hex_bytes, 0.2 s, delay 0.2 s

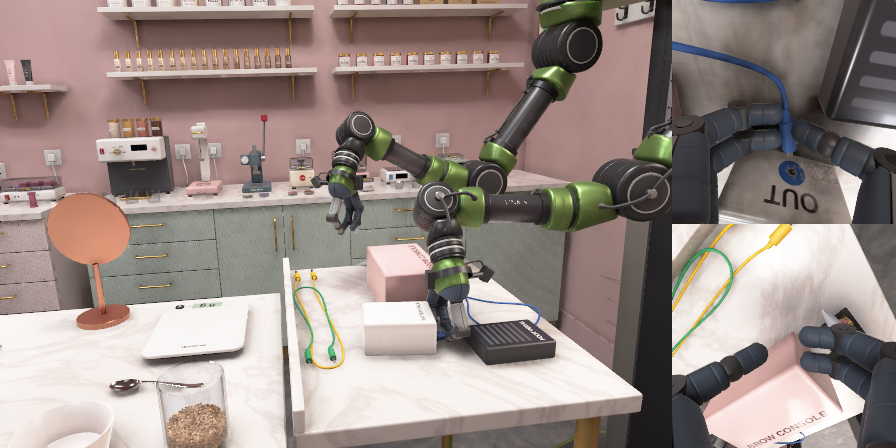R 11 274 1038, 0 100 0, 45 0 89, 24, tips 0 -21 129, 12 20 130, -12 20 130. L 183 402 760, -1 100 4, 20 4 -98, 6, tips 0 14 127, 12 -10 130, -12 -8 130. Base. Camera 401, -1 24 97, 100 3 0

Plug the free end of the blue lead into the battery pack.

7FA7F77FD800800800A6E80076182A8008A382B8008A782D8007FD7E7800800800FFF800800800800800800800800800800800800
